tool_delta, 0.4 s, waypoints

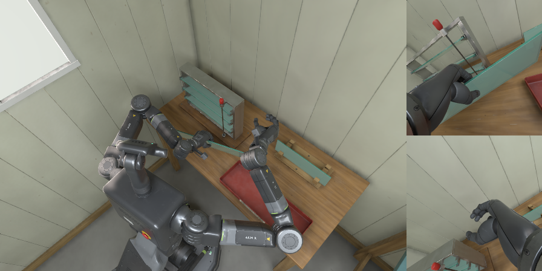R 158 853 634, -21 29 94, 98 3 21, 34, tips 15 23 125, 23 72 125, 6 71 125, -10 40 66, -22 39 59. L -80 1108 686, 27 94 20, -49 31 -81, 0, tips 14 -38 124, 21 -54 125, 4 -52 126, -12 -51 121, -28 -50 109. Base. Camera 1260, -9 83 55, 99 10 0

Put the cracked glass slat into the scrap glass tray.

R498503497500500500499t499501500m500500500r500500499l500500500 L504500499501499500500t502471486i499517492m501511494r501503499l501501500 B483413379
